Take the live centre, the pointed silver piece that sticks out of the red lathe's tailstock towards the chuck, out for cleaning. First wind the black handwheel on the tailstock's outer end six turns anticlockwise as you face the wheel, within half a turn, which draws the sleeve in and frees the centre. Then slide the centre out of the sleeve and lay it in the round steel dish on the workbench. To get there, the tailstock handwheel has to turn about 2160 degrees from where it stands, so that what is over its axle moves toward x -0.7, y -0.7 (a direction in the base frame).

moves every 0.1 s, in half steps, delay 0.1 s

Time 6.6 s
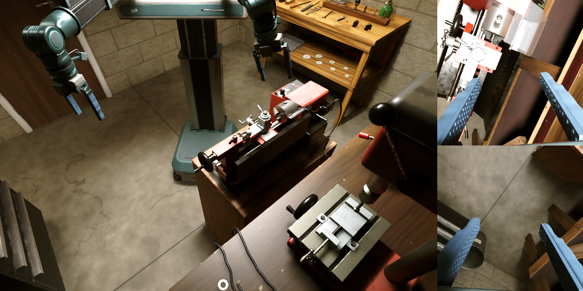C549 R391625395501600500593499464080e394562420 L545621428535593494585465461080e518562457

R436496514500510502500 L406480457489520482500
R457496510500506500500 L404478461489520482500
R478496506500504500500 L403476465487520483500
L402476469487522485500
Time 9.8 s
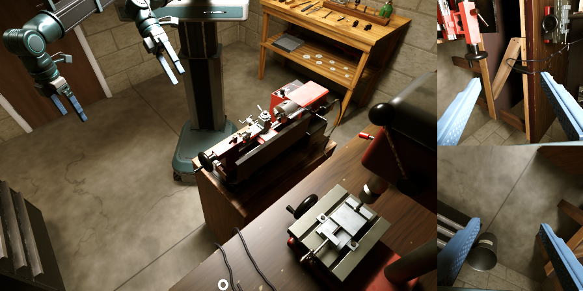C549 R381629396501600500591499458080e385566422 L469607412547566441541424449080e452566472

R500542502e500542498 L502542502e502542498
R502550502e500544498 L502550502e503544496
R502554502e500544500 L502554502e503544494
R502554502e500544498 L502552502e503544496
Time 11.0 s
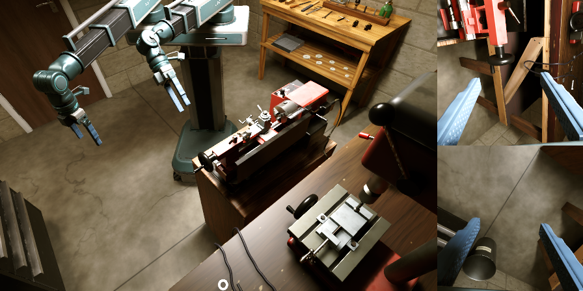C549 R381659396500600500591500458080e385596422 L469638412546567442542426448080e452596471

R502554502e500544498 L502548502e500544498
R502554502e500544498 L502548502e500544498
R502554502e500544498 L500546502e500544498
R500554502e500544498 L500546502e500544500
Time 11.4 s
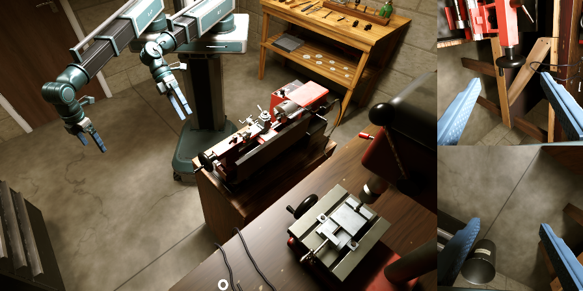C549 R381669396500600500591500458080e385606422 L469648412546567442542426448080e452606471

R500554502e500544498 L502548502e500544498
R500556500e500544498 L502550502e502544498
R502554500e500544498 L502548502e500544498
R502554502e500544498 L500546502e500544498
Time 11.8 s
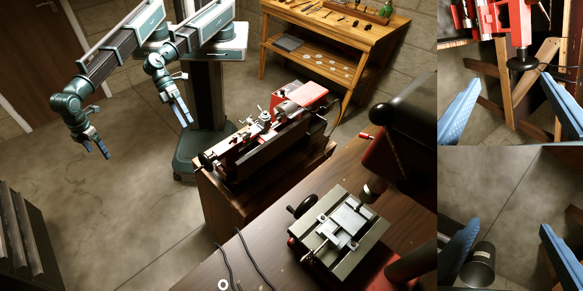C549 R381679396500600500591500458080e385616421 L469658412546567442542426448080e452616471

R502554502e500544500 L500546502e500544498
R502554502e500544498 L502548502e500544498
R500554502e500544498 L502546500e500544498
R500550502e500544498 L502542500e500544500
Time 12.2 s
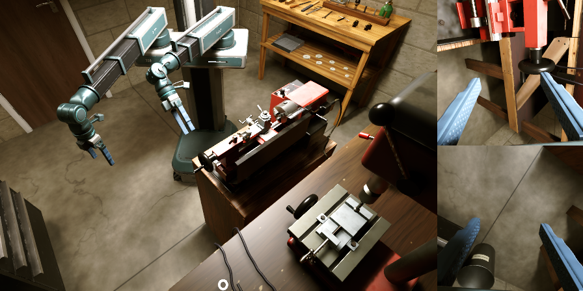C549 R381689396500600500591500458080e385626422 L469668412546567442542426448080e452626471

R500542502e500544498 L500536502e497544504
R502530502e500534498 L500526502e497534504
R502516502e500520498 L502516502e500520502
R502504500e500508498 L502504502e500508500
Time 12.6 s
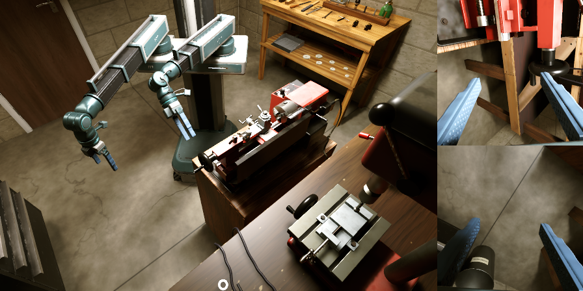C549 R381696397500600500591500458080e385633422 L469674412547566441541424449080e452633471

Re500502498 Le500502500
hold
hold
L499496484498500500500
L497494461
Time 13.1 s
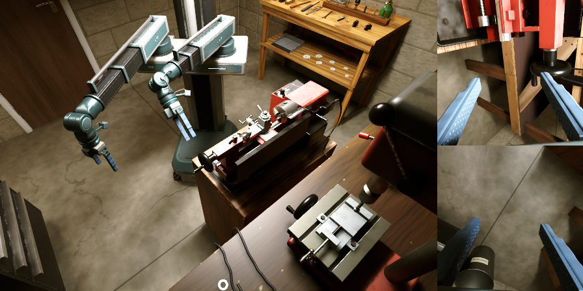C549 R381696396501600500591499458080e385633422 L469674412547566441541425449080e452633470

R500498502 L498494435498502498500
L503494419
L509500412502500500500
L514506415506500503484
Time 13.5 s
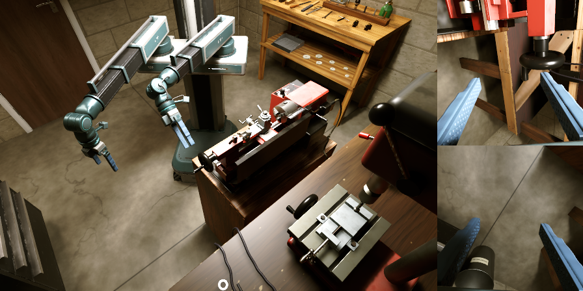C549 R381696396501600500591499458080e385633422 L469674397547565440540424449080e451633455

L525520425511500508500
L532532439518500514462
L530540461523500519500
L523542478525500519460
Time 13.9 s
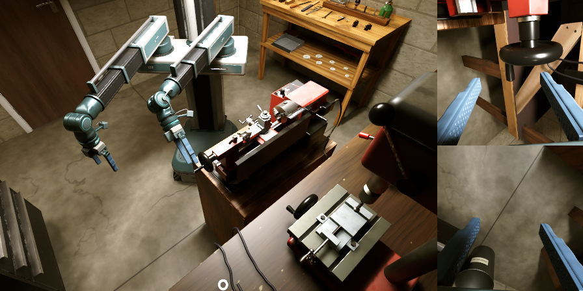C549 R381696396501600500591499458080e385633422 L475680381542574448545433442066e458633437

L516536489523500519471
L509528494519502518500
L505518497514502513500
L502508498509500508500
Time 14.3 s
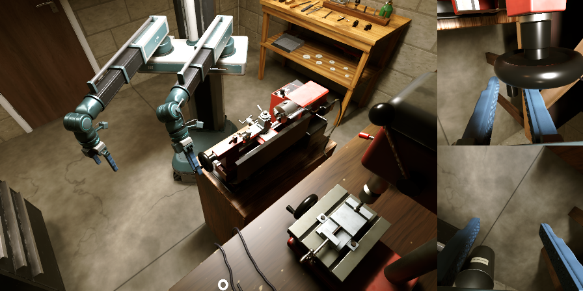C549 R381696396501600500591499458080e385633422 L478688379531586460553449432030e465633428

hold
L500498502
hold
L500496502500500500470
hold
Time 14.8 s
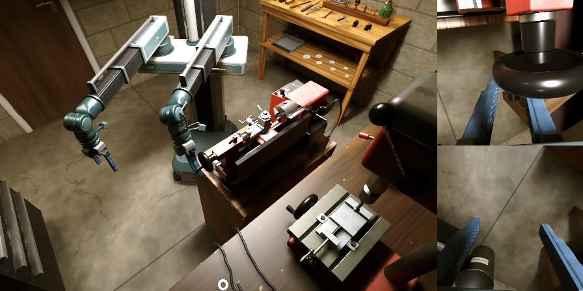C549 R381696396500600500591500458080e385633422 L478689378529588462554452431030e465633427

L502496502
hold
hold
hold
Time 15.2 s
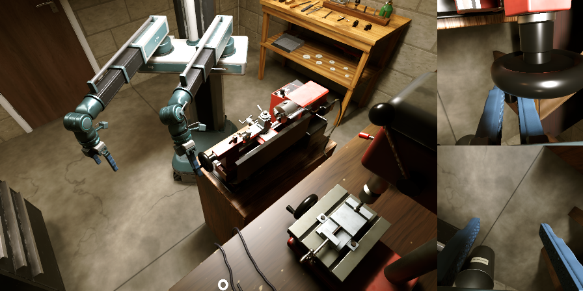C549 R381696396500600500591500458080e385633422 L478688378529588462554452431013e466633427

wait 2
L508504491504500503506
L518506479507500505500
L532496461498500500500
L540480449487500491500
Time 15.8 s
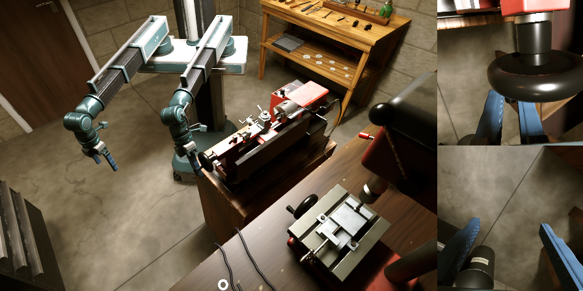C549 R380696397501600500591499458080e385633422 L480690376528589464554455429014e468633423

L535464458477500483500
L524452472472500478500
L513444486468500476500
L502440498468500477500
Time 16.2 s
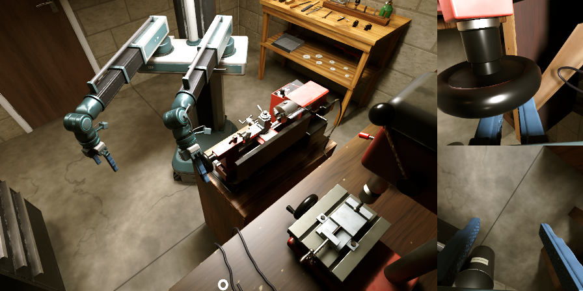C549 R381696396500600500591500458080e385633422 L486682368539578450547437439014e467633425

L489438516470500478500
L475440534473500481500
L464454550480500486500
L458474559491502492500
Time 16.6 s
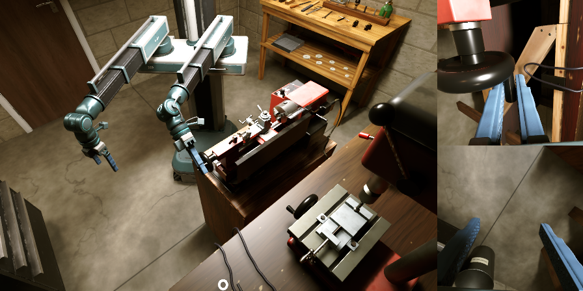C549 R381696396500600500591500458080e385633422 L483671372550559436536419454014e458633438

L461500556502500502500
L462520552512500511500
L472542537521500518500
L486556522528500524500
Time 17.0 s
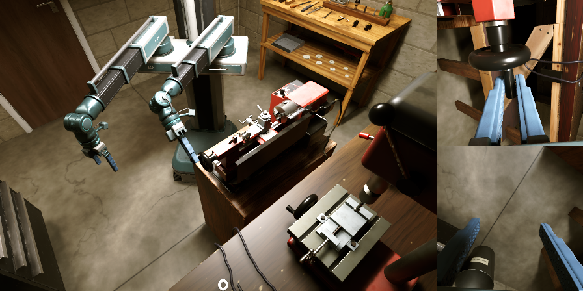C549 R381696396500600500591500458080e385633422 L476672381548562438538421451014e455633444

L502562502532500524500
L511558488534500525500
L519552477532500524500
L524542470530500522500
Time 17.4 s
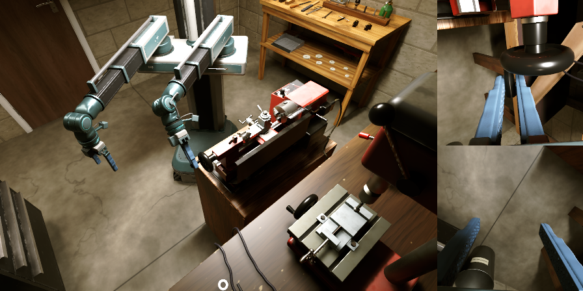C549 R381696396501600500591499458080e385633422 L476684380536581454550442436014e463633432

L530526463520500514500
L533510455507500503500
L535484454488500489500
L530462461475500481500
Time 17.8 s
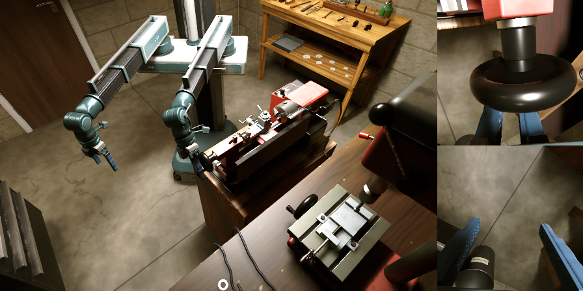C549 R381696397501600500591499458080e385633422 L483688373529588462554452431014e469633422

L519448473470500476500
L509440487468500476500
L495436503468500477500
L484434519468500477500
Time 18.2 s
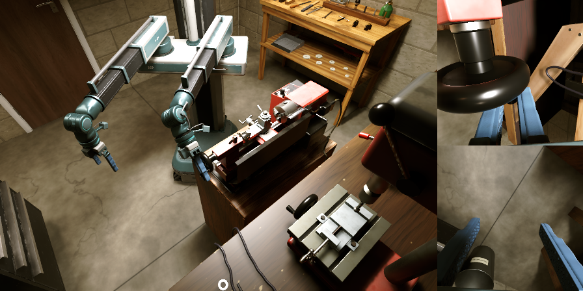C549 R381696396500600500591500458080e385633422 L487679368543571445544430443014e465633429

L470442539475502481500
L459458553482502486500
L456484557494500497500
L459506553505500505500
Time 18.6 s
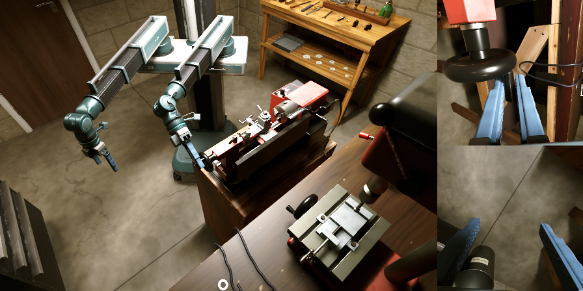C549 R381697396500600500591500458080e385633422 L480669375551556435534417455014e456633442

L464530548516500513500
L477546534525502519500
L491556513530500524500
L505560497532500524500
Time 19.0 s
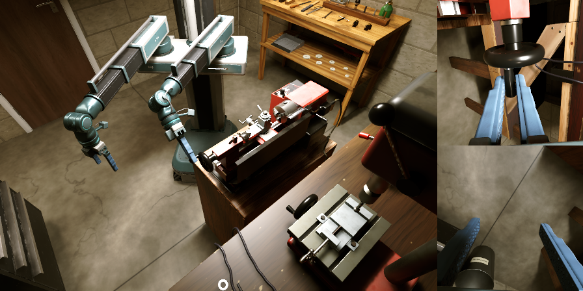C549 R381696397500600500591499458080e385633422 L475676383544569442542427446014e456633442

L514554482532500524500
L519546475530500524500
L525534466525500519500
L530524461520500512500
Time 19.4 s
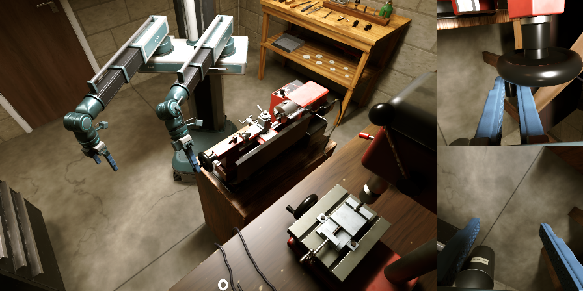C549 R381696397500600500591499458080e385633422 L478687378531586459553448433014e466633427

L535500454500500498500
L535474454482500486500
L527456465472500478500
L517444477468500476500
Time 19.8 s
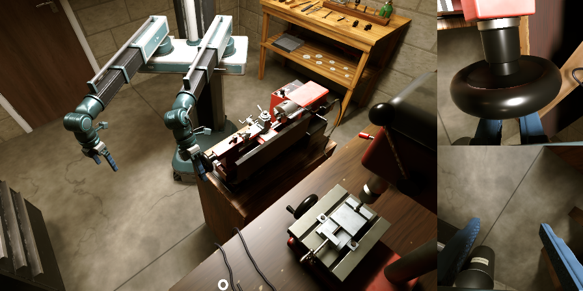C549 R381696396500600500591500458080e385633422 L485686370534583456551445434014e469633423

L505438493468500476500
L495434507468500476500
L479438526472500478500
L467444545475500483500
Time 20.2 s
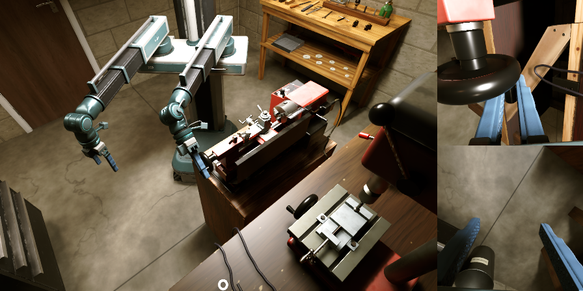C549 R381696396500600500591500458080e385633422 L486674369547565440539424449014e462633433

L456466557485502491500
L456490559498502498500
L462514552509500508500
L467534543517500516500
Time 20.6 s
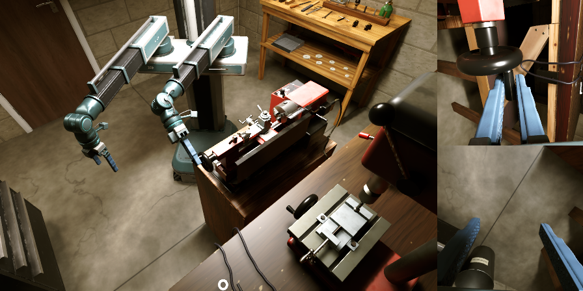C549 R381697396500600500591500458080e385633422 L478670378550558436535419454014e455633444

L481552527526500521500
L497558507530500524500
L508558491532500524500
L516550481530500522500
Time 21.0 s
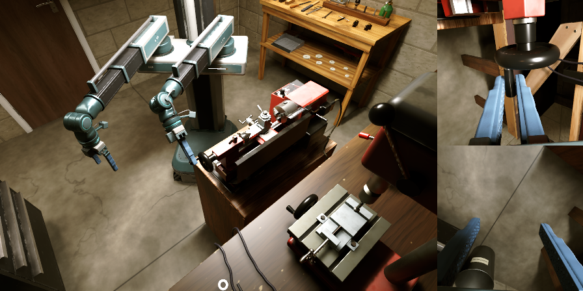C549 R381696397501600500591499458080e385633422 L475681382540575448546434441014e459633437

L516536481525500519500
L511524486518500514500
L503516494
L500506498506500503500
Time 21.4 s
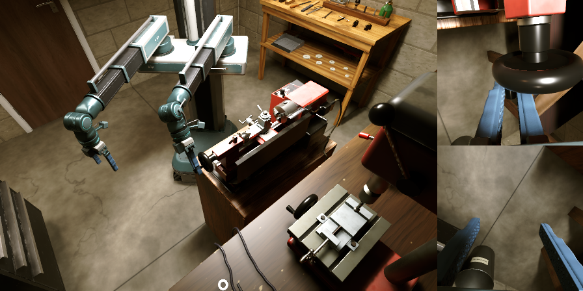C549 R381696397500600500591499458080e385633422 L479687378531586460553449432014e465633428

L498504502
hold
L500502500504500501500
L506508491507500503500
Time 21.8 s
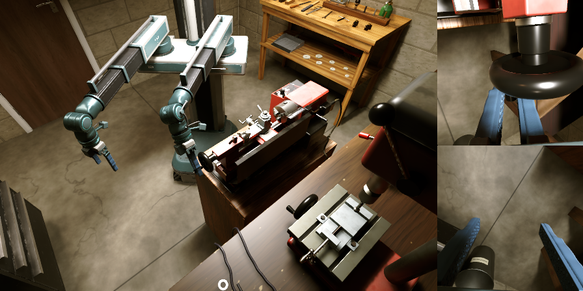C549 R381696397500600500591499458080e385633422 L479688378530587461554451432014e466633427

L514510480509500506500
L525500464500500500500
L533484455490500490500
L530464459477500481500
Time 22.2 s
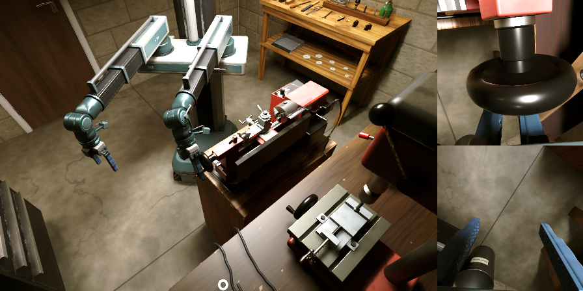C549 R381696396500600500591500458080e385633422 L483688372531587461553451431014e469633421

L522450470470500478500
L513442484468500477500
L503438496468500477500
L489436514470500478500
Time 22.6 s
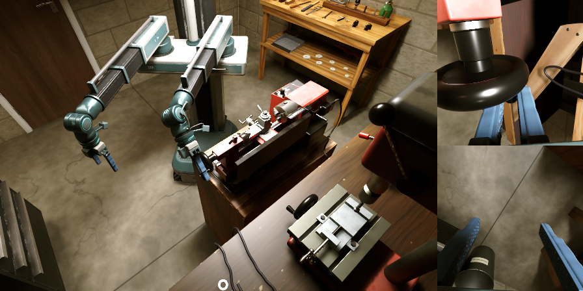C549 R381696396500600500591500458080e385633422 L486678368544570444543429445014e465633428

L476438532474502479500
L464454550480502486500
L456474559489500492500
L458500557502500502500
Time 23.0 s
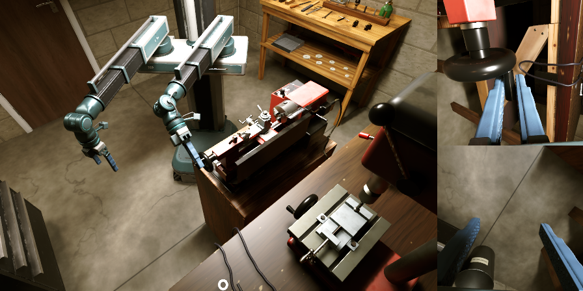C549 R381697396500600500591500458080e385633422 L480669376551557435535418455014e457633441

L463522552512500511500
L474542538521500516500
L488554520528500522500
L502560502532500524500
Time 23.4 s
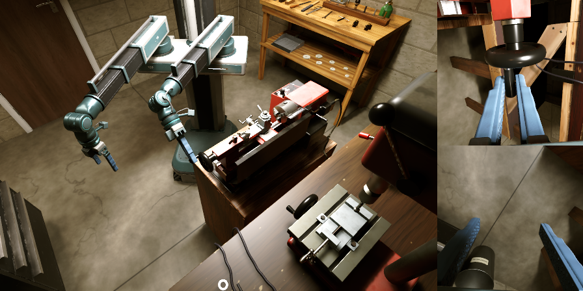C549 R381696397501600500591499458080e385633422 L475677383544569443543428445014e456633442

L511556488532500524500
L519550477532500524500
L524542470530500522500
L528526463520500514500
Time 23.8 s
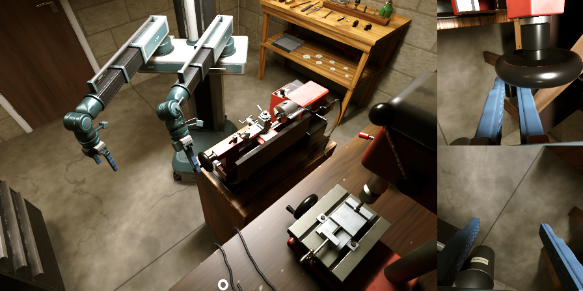C549 R381696397500600500591499458080e385633422 L479687378531586460553450432014e466633427

L533508455506500503500
L533484453490500490500
L530462459475500481500
L520446471468500476500
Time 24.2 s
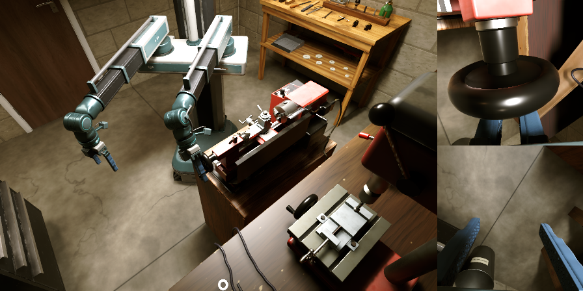C549 R381696396500600500591500458080e385633422 L485686370534583456551444434014e469633422

L509440487468500476500
L497436504468500476500
L486434518468502477500
L470442537475502483500
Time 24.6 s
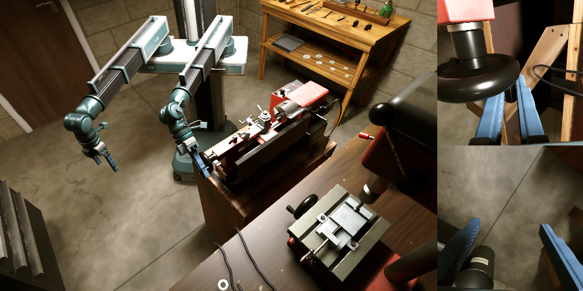C549 R381696396500600500591500458080e385633422 L486674369547564439539423450014e463633432

L459458553482500486500
L456484559495500495500
L459506555504500503500
L464528548516502513500
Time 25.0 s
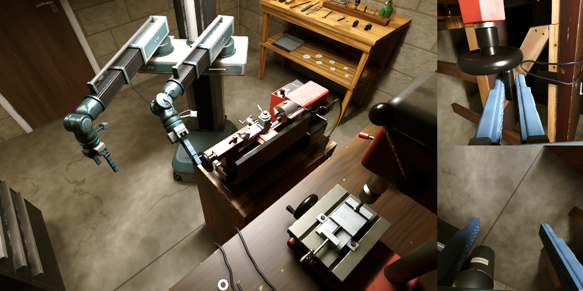C549 R381697396500600500591500458080e385633422 L478671379550559436536419454014e455633443

L475546534522502521500
L491556515528500524500
L505558495532500524500
L516554483532500524500
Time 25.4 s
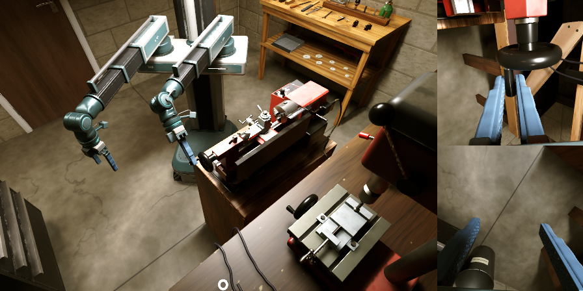C549 R381696397501600500591499458080e385633422 L475681382539576449547435440014e458633439

L521548474532500524500
L527536466527500519500
L530522459518500512500
L533500453500500498500
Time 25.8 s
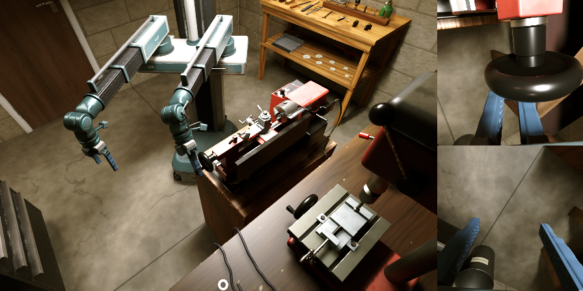C549 R381696397501600500591499458080e385633422 L481689375528589463554454430014e468633423

L533474453483500484500
L528456463472500478500
L517444477468500476500
L505438493468500476500
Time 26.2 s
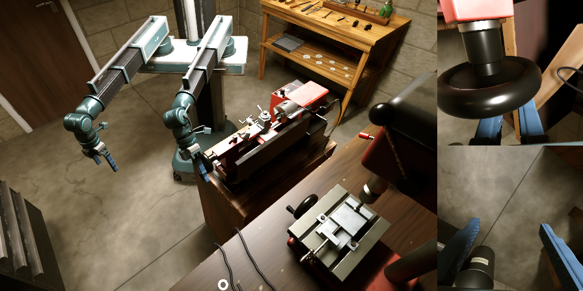C549 R381696396500600500591500458080e385633422 L486682368539577450547436439014e467633425

L495436507468500477500
L479438526471500480500
L467444545475500481500
L456466557
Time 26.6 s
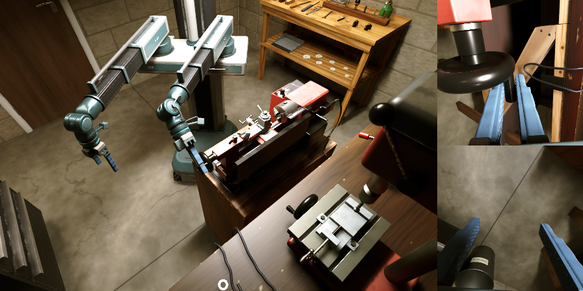C549 R381696396500600500591500458080e385633422 L483670372550559436536419454014e459633436

L454490560496502497500
L462516552509502508500
L470536541517500516500
L483550525526500521500
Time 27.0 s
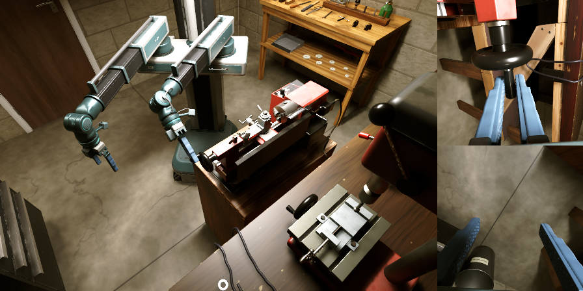C549 R381696397500600500591500458080e385633422 L476673382548563439539423450014e455633444

L497558507530500524500
L508556491532500524500
L514548480530500522500
L516536481525500517500
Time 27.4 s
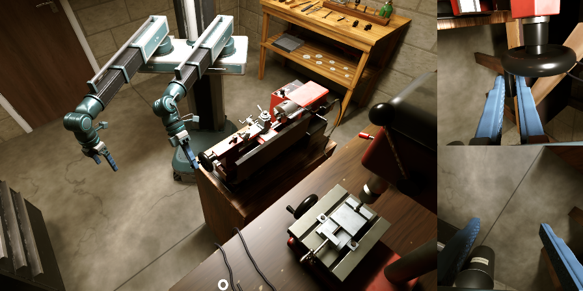C549 R381696396500600500591499458080e385633422 L477685380535582455550442435014e462633433

L511524486518500514540
L503514494511500508540
L500506498506500503540
L500504500504500501540
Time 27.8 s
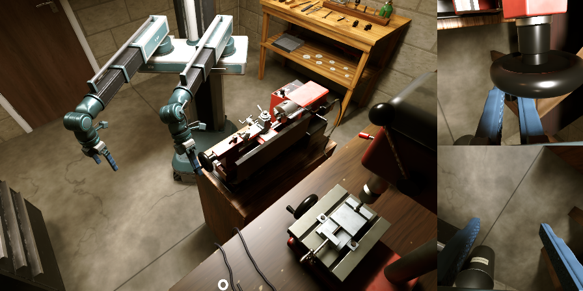C549 R381696397500600500591499458080e385633422 L478688378530587461554451431015e466633427

L500500500502500500540
L502494502500500500531
L501494504
hold
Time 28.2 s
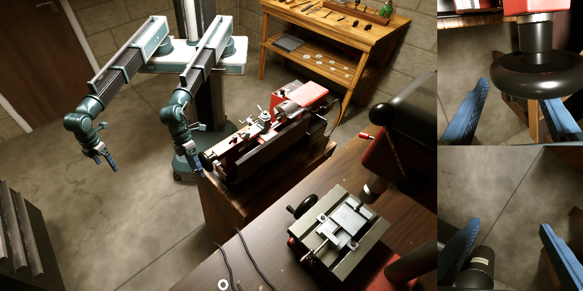C549 R381696396500600500591500458080e385633422 L478688378530587462554451431060e466633427

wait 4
R500486502e500490498 L500486502e498490500
R500472502e500476498 L500470502e498476500
R502460502e500464498 L502460502e500464500
R502464502e500468498 L502462502e500468498
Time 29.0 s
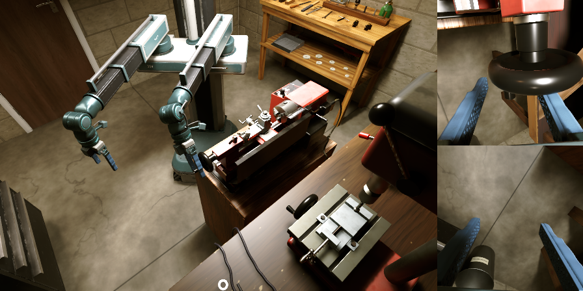C549 R381693396500600500591500458080e385629422 L478685378530587462554451431060e466629427

R502476502e500480498 L502476502e500480498
L500490500
R500498500
hold
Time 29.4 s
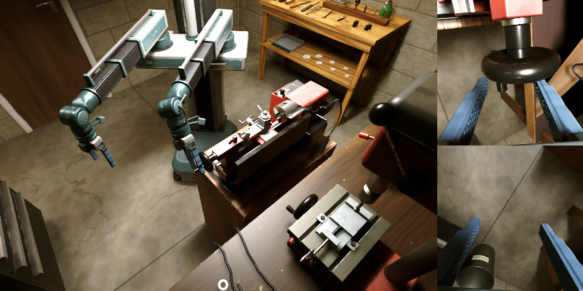C549 R381689397500600500591500458080e385626422 L478681378530587462554452431060e466626427

hold
L497492506494502497500
L490484508491502492500
L481472517484504487500
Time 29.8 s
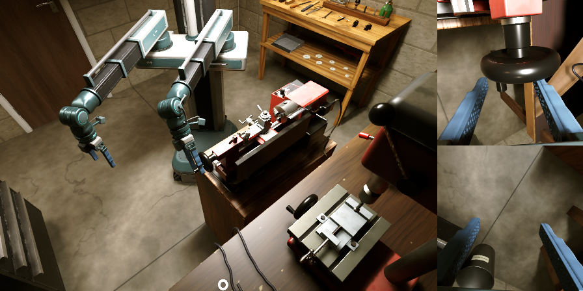C549 R381690396500600500591500458080e385627422 L478681378531586460552449432060e464627429

L477460526477506481500
L481450543474506479500
L491446557474504479500
L517448570478500479500
